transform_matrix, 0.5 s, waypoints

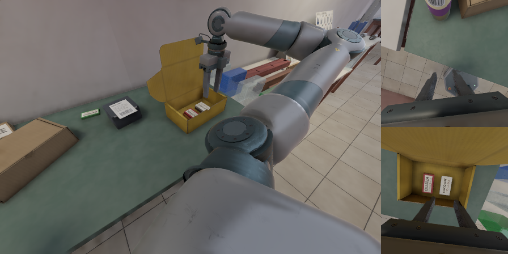R 253 -606 136, 0 0 -100, -38 -93 0, 60. L 457 198 158, 0 1 -100, 0 -100 -1, 49. Base. Head -63 46. Camera 89 -74 469, 32 -62 -72, -89 -45 0
right matrix: 0.927 -0.375 0.001 0.253 -0.375 -0.927 -0.001 -0.606 0.001 0.001 -1.000 0.136; gripper: 0.060
left matrix: 1.000 -0.004 0.000 0.457 -0.004 -1.000 0.006 0.198 0.000 -0.006 -1.000 0.158; gripper: 0.049
base: 0.000 0.000 0.000
head: -1.099 0.800

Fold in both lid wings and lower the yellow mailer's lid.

right matrix: 0.934 -0.358 -0.003 0.275 -0.358 -0.934 -0.002 -0.585 -0.002 0.002 -1.000 0.136
left matrix: 1.000 -0.004 -0.001 0.458 -0.004 -1.000 0.005 0.199 -0.001 -0.005 -1.000 0.158
base: -0.010 -0.014 -0.017
